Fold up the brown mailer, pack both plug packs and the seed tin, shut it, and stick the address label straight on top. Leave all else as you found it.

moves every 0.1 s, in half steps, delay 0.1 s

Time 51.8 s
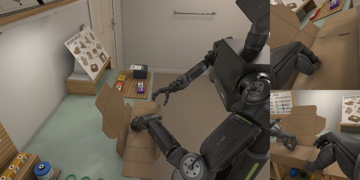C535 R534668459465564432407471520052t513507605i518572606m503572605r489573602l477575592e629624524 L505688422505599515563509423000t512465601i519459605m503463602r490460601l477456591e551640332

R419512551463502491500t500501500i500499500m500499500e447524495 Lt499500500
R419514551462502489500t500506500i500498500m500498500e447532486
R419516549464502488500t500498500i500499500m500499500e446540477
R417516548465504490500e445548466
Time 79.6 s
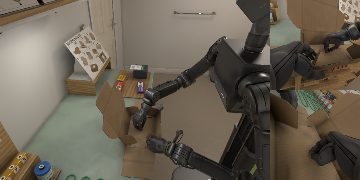C535 R506688422502599485423492437000t511536600i519540605m502539602r490539601l477544592e581648491 L525678396508561579600500490039t513485605i517429605m503437605r490438603l477436592e610653322

L493500520t500495500i500501500m500501500r500503499l499507500
L493500520t501495498i500505500m500499499r500497500l500498500
L494500519t502487496i500509500m500500499
L496500514t502481494i500512499m500504498
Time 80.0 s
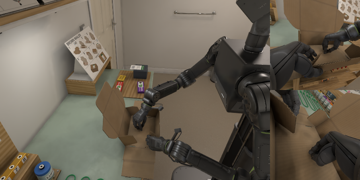C535 R506688422502599485423492437000t511535600i519540605m502539602r490539601l477544592e581648491 L524678399508561579600500490030t512479604i517434605m503439605r489440602l477439592e609654325

Lt502485496m500506498
Lt502486496i500511498m500508499r500504500l500504500
Lt502493499r500506500l500506500
Lt501496499i500505499
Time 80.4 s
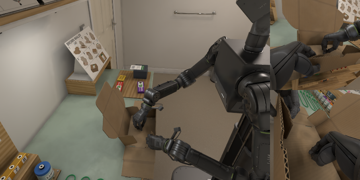C535 R506688422501599485423492437000t511535600i519540605m502539603r490539601l477544592e581648491 L524678399508561579600500490010t513468602i517445604m503447604r489442603l477441592e609655326

Lt502493499
Lt502491497i500502500m500502500
Lt502490496i500503499m500502499
Rt500501500 Lt503486495i500506499m501506499r500502500l499502500
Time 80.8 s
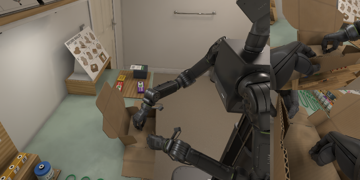C535 R506688422501599485423492437000t511535600i519540605m502539603r490539601l477544592e581648491 L524678399508561579600500490008t512468602i517446604m503448604r490445602l477444592e609655326

Lr500504500l499504500
hold
Lt502490496m500503499
L496500502t501497499i500501500m500501500r500499500l500499500
